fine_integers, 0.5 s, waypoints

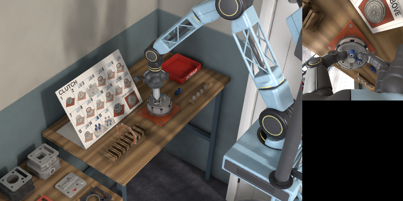R 669 48 81, 0 0 -100, 73 -68 0, 26, tips 0 -26 157, 30 124 157, 0 24 160, -30 125 157. Base. Camera -359 1367 1486, 47 -60 -65, -78 -63 1
66906,4805,8117,-28816,-12480,20,2642,0,-2616,15736,3034,12430,15711,0,2356,15986,-3034,12487,15684,0,0,0

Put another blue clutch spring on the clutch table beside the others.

66921,4795,8035,-28787,-12563,-27,1662,0,-2116,15736,3034,12440,15696,0,1856,15986,-3034,12421,15682,-15,1,-8
